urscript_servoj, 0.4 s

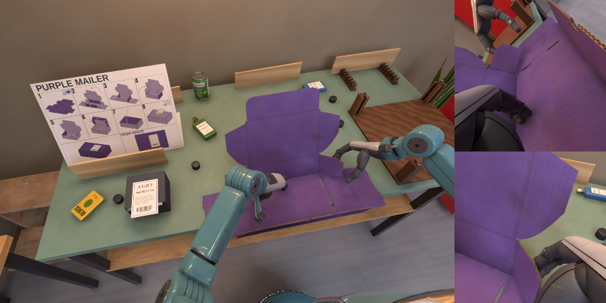R joints 22 28 -18 101 46 -76 35, 470 -175 868, -25 49 -83, 96 1 -28, 68, tips 15 7 125, 21 89 125, 4 89 125. L joints 29 20 -40 93 45 -64 -34, 456 60 816, 9 2 -100, -36 93 -1, 92, tips 15 7 124, 21 -100 125, 4 -100 125. Torso joints 348. Base. Camera 143 228 1517, 59 -8 -81, -18 -98 -4
servoj([0.3832, 0.4866, -0.3181, 1.7590, 0.8061, -1.3243, 0.6193]) # right
rq_move(75) # right
set_thumb([0.015, 0.007, 0.125]) # right
set_index([0.021, 0.089, 0.125]) # right
set_middle([0.004, 0.089, 0.125]) # right
servoj([0.5075, 0.3430, -0.7015, 1.6315, 0.7919, -1.1203, -0.5914]) # left
rq_move(12) # left
set_thumb([0.015, 0.007, 0.124]) # left
set_index([0.021, -0.100, 0.125]) # left
set_middle([0.004, -0.100, 0.125]) # left
set_torso([0.348])
set_base([0.000, 0.000, 0.0000])

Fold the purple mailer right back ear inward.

servoj([0.3414, 0.3898, -0.4094, 1.8659, 0.6168, -1.2718, 0.7217]) # right
rq_move(80) # right
set_thumb([0.015, 0.006, 0.125]) # right
set_index([0.022, 0.088, 0.125]) # right
set_middle([0.004, 0.087, 0.125]) # right
servoj([0.5103, 0.3358, -0.7141, 1.6102, 0.7823, -1.1300, -0.5920]) # left
rq_move(15) # left
set_thumb([0.016, 0.004, 0.125]) # left
set_middle([0.006, -0.100, 0.127]) # left
